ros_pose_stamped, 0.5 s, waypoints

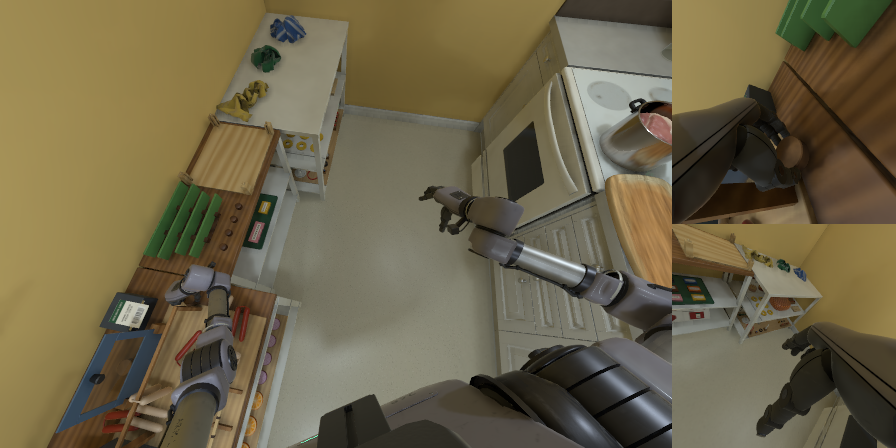R 383 -404 290, 0 0 -100, 100 0 0, 96, tips 15 -12 123, 26 105 124, 5 106 125, -16 106 122, -40 102 103. L 444 495 32, -36 24 -90, -48 -88 -4, 43, tips 15 -18 124, 23 -76 125, 5 -75 125, -11 -40 63, -27 -37 56. Base. Camera 213 -19 935, 34 -12 -93, -33 -94 0
right_pose: {position: {x: 0.3835, y: -0.4035, z: 0.2903}, orientation: {x: -0.707, y: -0.707, z: 0.000, w: 0.000}}
right_gripper: {position: 0.0960}
right_thumb: {thumb_x: 0.0150, thumb_y: -0.0120, thumb_z: 0.1231}
right_index: {index_x: 0.0259, index_y: 0.1054, index_z: 0.1244}
right_middle: {middle_x: 0.0050, middle_y: 0.1063, middle_z: 0.1253}
right_ring: {ring_x: -0.0161, ring_y: 0.1062, ring_z: 0.1217}
right_little: {little_x: -0.0397, little_y: 0.1020, little_z: 0.1032}
left_pose: {position: {x: 0.4445, y: 0.4946, z: 0.0320}, orientation: {x: -0.947, y: 0.235, z: 0.207, w: 0.074}}
left_gripper: {position: 0.0429}
left_thumb: {thumb_x: 0.0145, thumb_y: -0.0176, thumb_z: 0.1245}
left_index: {index_x: 0.0231, index_y: -0.0763, index_z: 0.1253}
left_middle: {middle_x: 0.0050, middle_y: -0.0747, middle_z: 0.1249}
left_ring: {ring_x: -0.0114, ring_y: -0.0401, ring_z: 0.0628}
left_little: {little_x: -0.0271, little_y: -0.0375, little_z: 0.0564}
base: {forward: 0.0000, left: 0.0000, turn_left: 0.000}

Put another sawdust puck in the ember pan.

left_pose: {position: {x: 0.4592, y: 0.4858, z: 0.0539}, orientation: {x: -0.947, y: 0.235, z: 0.207, w: 0.075}}
left_gripper: {position: 0.0281}
left_thumb: {thumb_x: 0.0159, thumb_y: -0.0341, thumb_z: 0.1215}
left_index: {index_x: 0.0222, index_y: -0.0657, index_z: 0.1244}
left_middle: {middle_x: 0.0050, middle_y: -0.0660, middle_z: 0.1231}
left_ring: {ring_x: -0.0114, ring_y: -0.0412, ring_z: 0.0568}
left_little: {little_x: -0.0271, little_y: -0.0385, little_z: 0.0524}
